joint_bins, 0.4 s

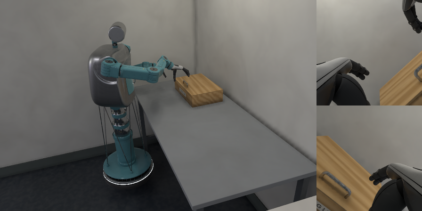R joints 81 -4 -85 83 27 -76 73, 528 143 210, 23 7 -97, 92 30 24, 96, tips 15 -12 123, 22 106 124, 4 106 126. L joints -19 38 -3 144 -30 -58 61, 420 338 200, 64 20 -75, -71 -23 -67, 96, tips 15 13 123, 21 -106 124, 4 -106 125. Torso joints 341. Base. Camera 608 -1866 963, -13 89 -44, 99 10 -8

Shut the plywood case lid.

128 129 128 132 127 126 130 255 128 128 128 128 128 128 128 128 128 126 127 128 130 126 128 128 255 128 128 128 128 128 128 128 128 128 128 107 119 128
